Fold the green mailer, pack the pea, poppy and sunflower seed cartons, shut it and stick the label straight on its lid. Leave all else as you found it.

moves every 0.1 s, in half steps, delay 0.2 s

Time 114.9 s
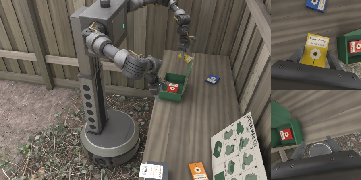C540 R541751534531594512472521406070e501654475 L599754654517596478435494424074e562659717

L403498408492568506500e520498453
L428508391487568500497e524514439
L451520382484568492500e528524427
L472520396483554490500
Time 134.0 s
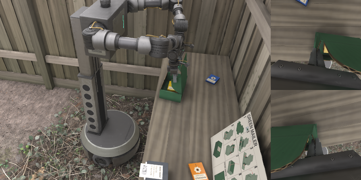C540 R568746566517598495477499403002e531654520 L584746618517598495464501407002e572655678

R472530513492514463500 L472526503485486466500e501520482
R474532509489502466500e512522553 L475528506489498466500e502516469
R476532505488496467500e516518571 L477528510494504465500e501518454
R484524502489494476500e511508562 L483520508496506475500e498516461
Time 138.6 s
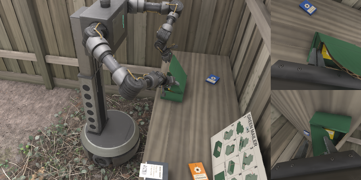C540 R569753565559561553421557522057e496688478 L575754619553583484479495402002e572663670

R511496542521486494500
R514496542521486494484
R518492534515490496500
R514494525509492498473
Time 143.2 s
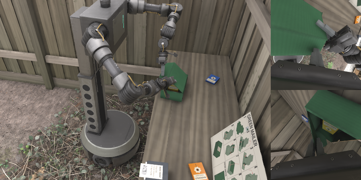C540 R570755577562539568435574517008e494701483 L549747582502587451476453415000e571669671

R494504505502500486500 L520542497496490485500e493538498
R491508504501500484500 L521538502496490485500e492536503
R490508503498498484500 L520538507496492485500
R485514504495498484500 L520532513496492485500
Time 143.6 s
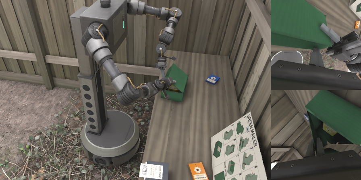C540 R570757577566535567442580515008e492704484 L551756582512585449476453415000e570677670

R485518504496498481500 L514528515498494487500
R485522504494498479500 L507522510497496490500
R485524504496498478500 L499518506
R485522504494498479500 L494516505
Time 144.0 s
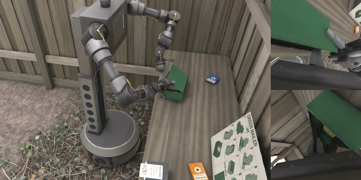C540 R569758578570528566452587513007e490709486 L554762584521583448476453415000e569683673

R486522505496498481500 L490512503
R488516504496498485500 L485490504504500502500
L476450505509504508500
L491428504515508514500e522410463
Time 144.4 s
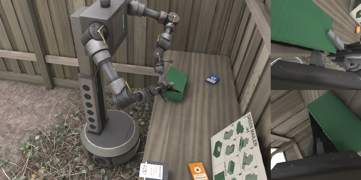C540 R567761578573520565466593509007e487714488 L552766585523582448476453415000e568687674

L520436500522510519500
L557460492524510519500
L582486486525508516500
L591510482520508513500
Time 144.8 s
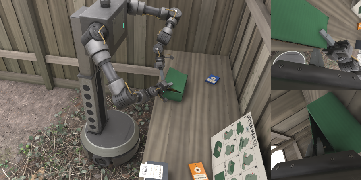C540 R566762579573519565468594508007e486716489 L551756585514588454475458413000e571674669

R500502500 L588528477516506511500
L578536474512504509500
L572540473510502507500
L556536478508502504500
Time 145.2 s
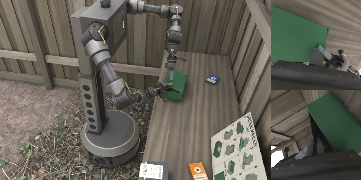C540 R566763579573519565468594508007e486716489 L567756582503594466474468409000e571668662

L530528487
L506516498
hold
hold
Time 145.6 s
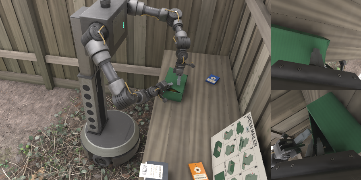C540 R566763578573519565468594508007e486716489 L578763578499596472474472407000e569671653

hold
hold
hold
hold
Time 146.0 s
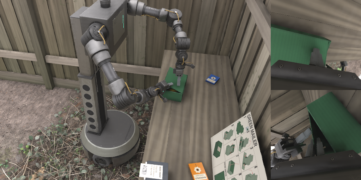C540 R566763579573519565468594508007e486716489 L578764578499596472474472407000e569672653

R502498499502500499518 L500502500
R503496500
hold
R500496497e504496499 L500502500
R493498490e498492494
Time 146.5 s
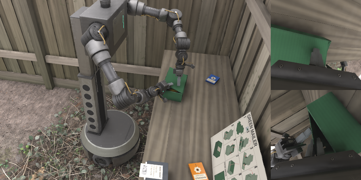C540 R566762578573519565468594508021e486716489 L578764578499596472474472407000e569672653

R487496480
R480494470
R474494462
R473494458500504500500
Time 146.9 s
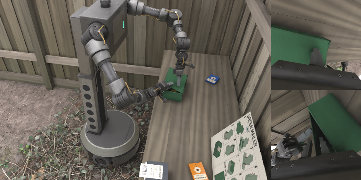C540 R565762577573518565469595509026e485714488 L578764578499596471474472408000e569672653

R472492456496508501511
R471482454482514503500 L498506501
R471468454466514508525 L497512502
R480448467448510514500e510422453 L494516502
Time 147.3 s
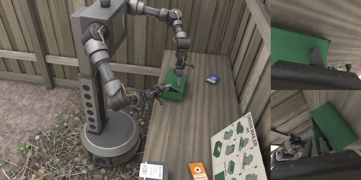C540 R559760568576520562469595508025e478711480 L578764578499596472474472407000e569672653

R491438482440504517500e542408466 L492520503
R500454493454502512500 L490520503
L488520504
R500498500 L487518502
